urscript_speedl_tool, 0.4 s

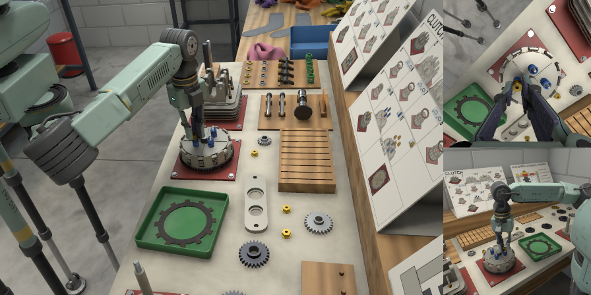R -127 575 823, 0 100 0, 77 0 64, 16. Base. Camera 691, -6 61 79, 100 9 0

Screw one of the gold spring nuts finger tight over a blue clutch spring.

speedl(in_tool([0.000, 0.000, 0.001, -0.01, 0.00, 2.22]), a=5)
rq_move(255)
set_base([0.000, 0.000, 0.000])
